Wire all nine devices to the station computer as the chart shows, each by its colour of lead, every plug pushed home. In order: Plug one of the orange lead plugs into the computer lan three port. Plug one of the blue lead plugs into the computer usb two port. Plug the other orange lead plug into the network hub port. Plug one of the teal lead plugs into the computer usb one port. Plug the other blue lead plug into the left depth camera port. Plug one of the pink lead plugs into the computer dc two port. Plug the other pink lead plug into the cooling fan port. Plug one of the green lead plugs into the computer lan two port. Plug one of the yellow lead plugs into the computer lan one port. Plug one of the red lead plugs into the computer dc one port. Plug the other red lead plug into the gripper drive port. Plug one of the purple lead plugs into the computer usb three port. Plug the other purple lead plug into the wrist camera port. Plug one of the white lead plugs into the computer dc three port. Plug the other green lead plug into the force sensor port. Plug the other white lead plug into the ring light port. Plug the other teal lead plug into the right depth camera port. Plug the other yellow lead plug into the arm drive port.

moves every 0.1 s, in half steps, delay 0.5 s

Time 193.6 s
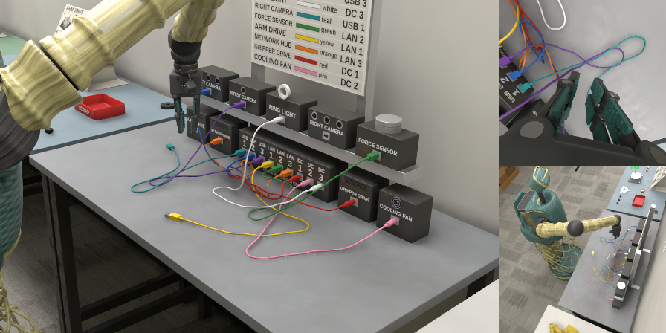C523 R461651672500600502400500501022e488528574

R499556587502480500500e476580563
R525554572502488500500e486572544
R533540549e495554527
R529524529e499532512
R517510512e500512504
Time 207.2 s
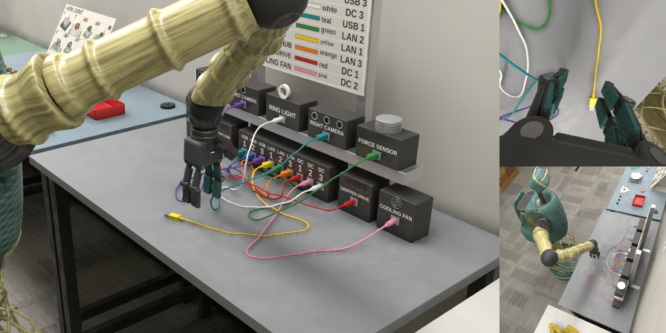C523 R475671602494600505438500422056e512538512

hold
hold
R496506502498500500472
R496516502
R496522502500500500500
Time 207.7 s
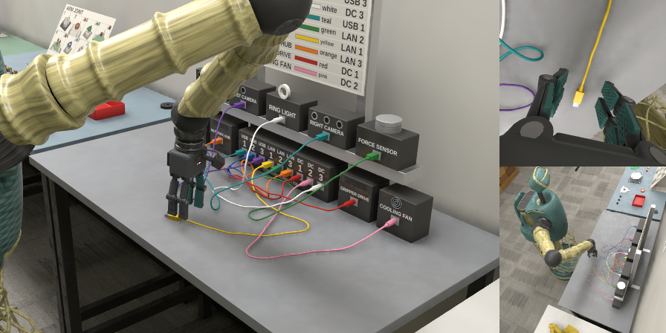C523 R467676600492600504455500411056e513541516

R498524500
R500522498
R500518500
R500510500
R498506500
hold
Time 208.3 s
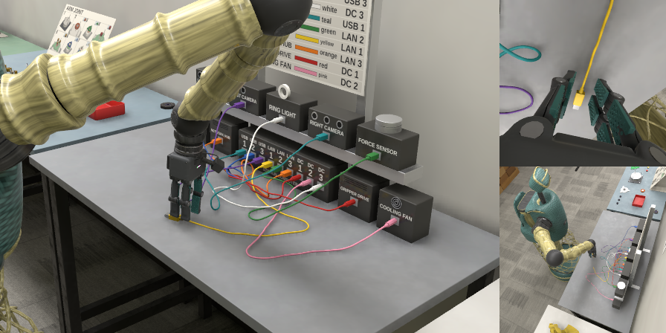C523 R467679601492600504455500411028e513542519

R498502500
hold
R498502500500500500490
R498502500500500500490
R498502500500500502490
